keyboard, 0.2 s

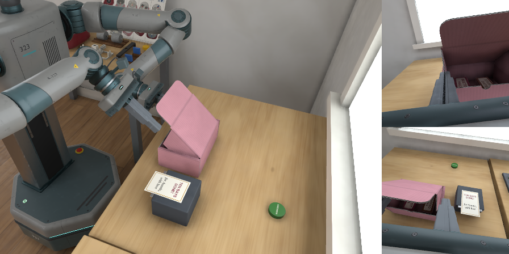R -76 570 638, 71 69 -17, -29 5 -96, 0. L 14 656 843, 93 16 -32, -32 -3 -95, 2. Base. Camera 1564, 3 66 75, 100 -5 0

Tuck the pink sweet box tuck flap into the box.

R> d14 r24 w20 i2 q3 j3 L> x2
